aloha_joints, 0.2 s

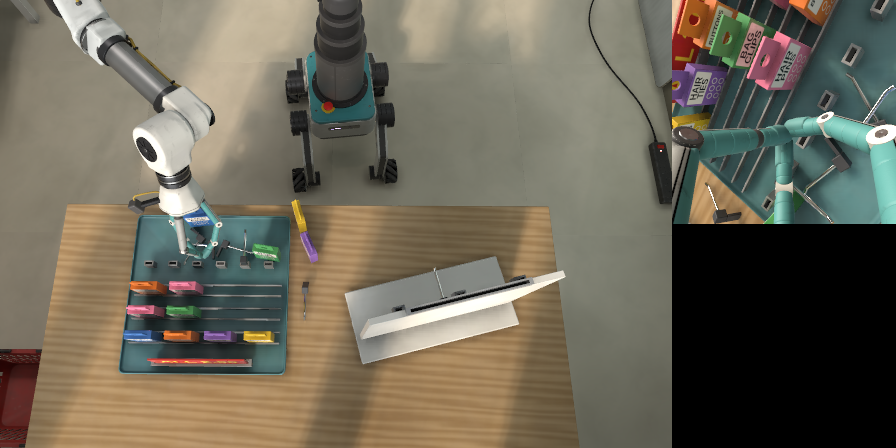R joints 109 65 -108 108 70 -62 -120, 713 -375 107, 49 -1 -87, -86 18 -48, 0, tips 0 1 195, 7 3 197, -6 4 198. Torso joints 267. Base. Camera 991 -115 1139, -30 3 -95, 10 100 0
[1.896, 1.128, -1.881, 1.887, 1.221, -1.087, -2.095, 0.00, 0.000, 0.001, 0.195, 0.007, 0.003, 0.197, -0.006, 0.004, 0.198, 0.267, 0.000, 0.000, 0.000]

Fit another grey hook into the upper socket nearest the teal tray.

[1.949, 1.008, -1.809, 1.820, 1.459, -1.192, -1.887, 0.09, 0.000, 0.011, 0.191, -0.013, -0.007, 0.188, 0.014, -0.008, 0.188, 0.268, 0.000, 0.000, 0.000]
